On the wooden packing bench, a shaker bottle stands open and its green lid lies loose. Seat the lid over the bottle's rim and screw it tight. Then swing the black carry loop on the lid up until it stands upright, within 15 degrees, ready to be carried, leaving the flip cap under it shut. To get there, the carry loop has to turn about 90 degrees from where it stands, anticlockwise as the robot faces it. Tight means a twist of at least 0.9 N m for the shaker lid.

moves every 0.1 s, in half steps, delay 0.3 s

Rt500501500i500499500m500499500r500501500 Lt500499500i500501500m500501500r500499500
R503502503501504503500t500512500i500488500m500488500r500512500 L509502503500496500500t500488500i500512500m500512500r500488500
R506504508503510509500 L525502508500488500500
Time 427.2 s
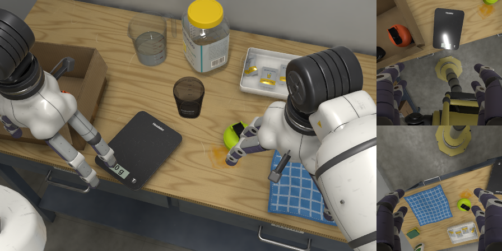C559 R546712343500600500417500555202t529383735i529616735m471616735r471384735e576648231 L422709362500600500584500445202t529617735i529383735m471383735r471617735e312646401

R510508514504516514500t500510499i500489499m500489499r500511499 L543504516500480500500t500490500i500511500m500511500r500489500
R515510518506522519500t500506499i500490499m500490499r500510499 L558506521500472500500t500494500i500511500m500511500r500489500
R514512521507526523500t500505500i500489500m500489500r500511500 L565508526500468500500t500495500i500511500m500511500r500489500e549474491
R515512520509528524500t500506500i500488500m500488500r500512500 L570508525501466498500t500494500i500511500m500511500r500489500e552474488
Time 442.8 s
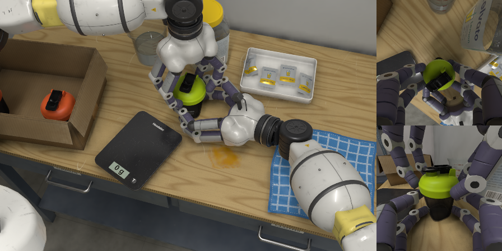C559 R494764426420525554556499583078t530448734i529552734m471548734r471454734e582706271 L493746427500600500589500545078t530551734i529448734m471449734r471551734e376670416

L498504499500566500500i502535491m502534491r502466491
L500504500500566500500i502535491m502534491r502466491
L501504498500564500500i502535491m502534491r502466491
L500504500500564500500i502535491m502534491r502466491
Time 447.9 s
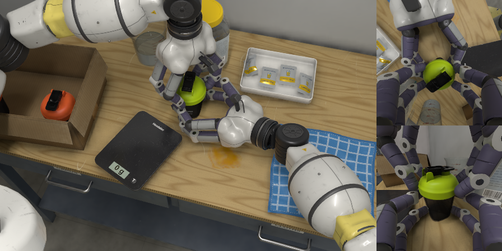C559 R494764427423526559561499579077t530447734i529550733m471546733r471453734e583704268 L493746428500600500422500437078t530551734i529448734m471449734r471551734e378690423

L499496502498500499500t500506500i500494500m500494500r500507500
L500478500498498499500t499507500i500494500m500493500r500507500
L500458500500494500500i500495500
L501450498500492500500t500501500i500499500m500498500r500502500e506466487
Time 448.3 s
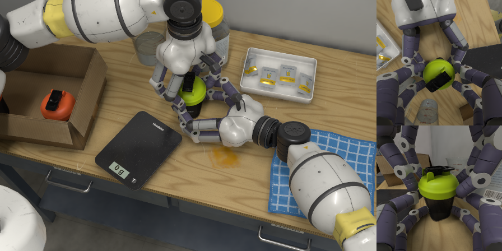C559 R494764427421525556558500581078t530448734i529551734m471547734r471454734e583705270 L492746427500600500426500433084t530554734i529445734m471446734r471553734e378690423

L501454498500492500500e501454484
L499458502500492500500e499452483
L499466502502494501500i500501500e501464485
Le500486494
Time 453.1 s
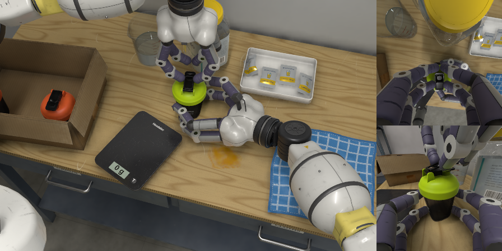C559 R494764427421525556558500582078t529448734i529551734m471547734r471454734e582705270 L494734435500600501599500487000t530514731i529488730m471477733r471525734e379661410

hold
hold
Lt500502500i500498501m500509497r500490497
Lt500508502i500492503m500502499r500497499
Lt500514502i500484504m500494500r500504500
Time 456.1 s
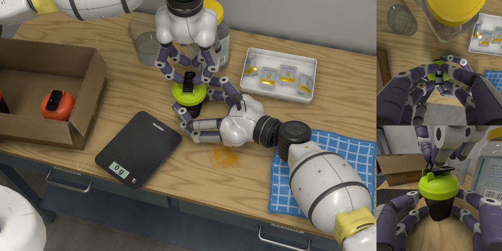C559 R494764426421525556557499582077t529448734i529551734m471547734r471454734e582705270 L494731431501600501599500487001t530515731i529488730m471477734r471525735e378659409

L498500493
hold
hold
hold
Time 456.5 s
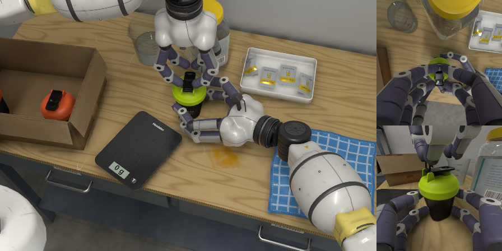C559 R494764426421525556557499582078t529448734i529551734m471547734r471454734e582705270 L493730428501600501599500486001t530515731i529488730m471477734r471525735e377658409

Rt500512497i500484497m500484497r500517496 L499500502t500503501i500497501m500511496r500488496
Rt500499500i500499500m500499500r500501500 L501498503t500513502i500486503m500498498r500500498
Rt500498500i500502500m500502500r500498500 L501488504t500524504i500474505m500485500r500513500
Rt500496500i500504500m500504500r500496500 L501476504501500496500t500524503i500473504m500481500r500518500
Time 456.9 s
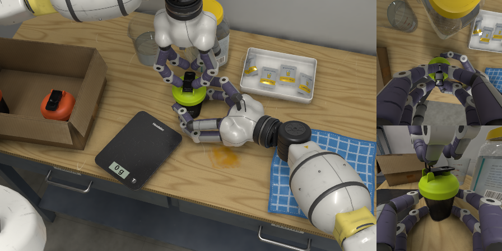C559 R494764426421525556558499582078t529448734i529551734m471547734r471454734e582705270 L493730428500600501599500487001t530515731i529488730m471477734r471525735e377658409

Rt500491500i500510500m500513500r500486500 L499460504504500495500m500482501r500517500e487478489
R503498499t500481500i500520500m500523500r500476500 L498450506506500494500m500491500r500509500
R519492487t500487500i500515500m500518500r500481500 L501444504507500492500m500497500r500503500
R538486475t500494500i500508500m500510500r500490500 L498444506507500492500
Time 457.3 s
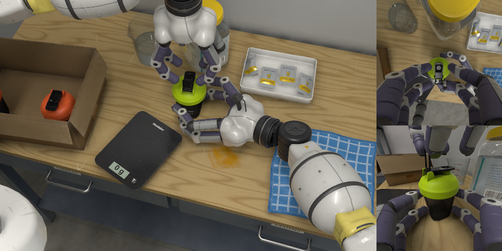C559 R495764427421525556558500582085t530444734i529555734m471551734r471450734e582705270 L493727429502600501599498487051t530539735i529462735m471462734r471538735e377657408

R556478464m500502500 L499450502506500494500
R571474458 L501454503506500494500
R569474456 L501466503504500495500
R559476461 L499476504503500497500
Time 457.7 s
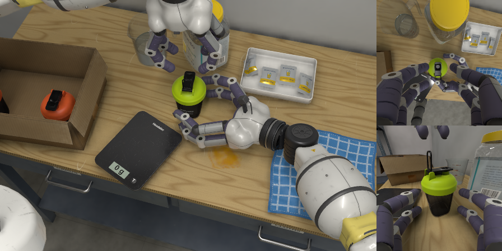C559 R500762423421525556558500582115t530430734i529570734m471570734r471430734e585704267 L493715430508600506599493486060t530543735i529457735m471457734r471543734e373652406

R548480470 L499486502
R537486476 L500494500
R521492488
hold
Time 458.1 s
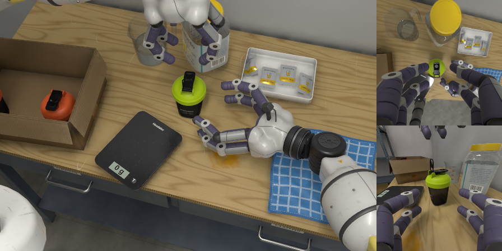C559 R514757414421525557558500581115t530430734i529570734m471570734r471430734e591700255 L493708431511599509599490486060t530543735i529457735m471457734r471543734e370649405

hold
R498500499
hold
hold
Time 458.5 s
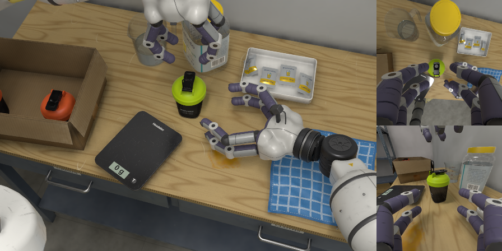C559 R517756411421525556558500582115t530430734i529570734m471570734r471430734e592699252 L493708431511599509599490486060t530543735i529457735m471457734r471543734e370649404

hold
hold
hold
hold
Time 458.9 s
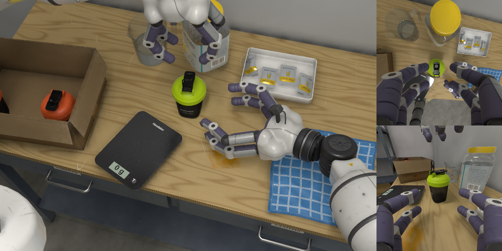C559 R517756411421525556558500582115t530430734i529570734m471570734r471430734e592699252 L493708431511599509599490486060t530543735i529457735m471457734r471543734e370649404

hold
hold
hold
hold
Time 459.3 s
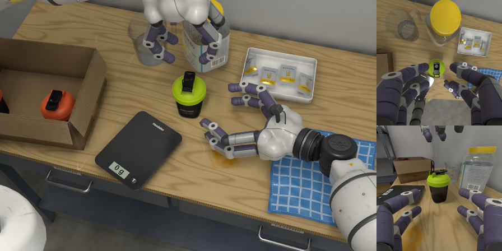C559 R517756411421525556558500582115t530430734i529570734m471570734r471430734e592699252 L493708431511599509599490486060t530543735i529457735m471457734r471543734e370649404

hold
hold
hold
hold
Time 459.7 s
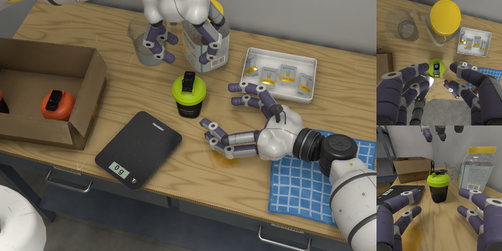C559 R517756411421525556558500582115t530430734i529570734m471570734r471430734e592699252 L493708431511599509599490486060t530543735i529457735m471457734r471543734e370649404

done
